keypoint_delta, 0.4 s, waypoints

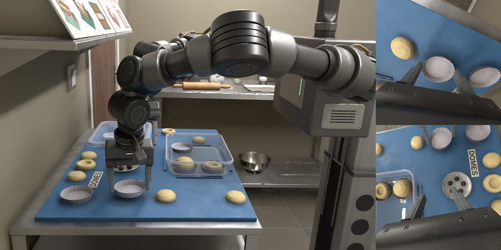R -125 342 970, 9 87 -49, -99 0 -17, 63. L -130 387 770, -3 98 17, -98 0 -19, 76. Base. Camera 430, 1 28 96, 100 -4 0

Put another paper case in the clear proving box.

R470524473465473442475472478 L537454548509499519504499483 B500500500
